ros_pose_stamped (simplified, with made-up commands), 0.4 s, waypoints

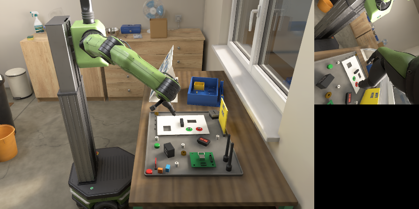R 400 -530 265, 38 28 -88, -30 94 16, 44, tips 15 6 124, 15 87 125, 6 44 75, -10 40 66. Base. Camera 230 -1473 825, 11 86 -49, 99 -14 -2
pose: {position: {x: 0.3998, y: -0.5305, z: 0.2654}, orientation: {x: -0.131, y: 0.962, z: 0.114, w: 0.211}}
gripper: {position: 0.0440}
thumb: {thumb_x: 0.0152, thumb_y: 0.0063, thumb_z: 0.1244}
index: {index_x: 0.0147, index_y: 0.0870, index_z: 0.1251}
middle: {middle_x: 0.0063, middle_y: 0.0437, middle_z: 0.0747}
ring: {ring_x: -0.0099, ring_y: 0.0403, ring_z: 0.0658}
base: {forward: 0.0000, left: 0.0000, turn_left: 0.000}

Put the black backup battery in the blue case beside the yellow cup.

pose: {position: {x: 0.3999, y: -0.5307, z: 0.1720}, orientation: {x: -0.131, y: 0.962, z: 0.117, w: 0.210}}
gripper: {position: 0.0439}
thumb: {thumb_x: 0.0152, thumb_y: 0.0067, thumb_z: 0.1244}
index: {index_x: 0.0147, index_y: 0.0872, index_z: 0.1251}
middle: {middle_x: 0.0061, middle_y: 0.0437, middle_z: 0.0751}
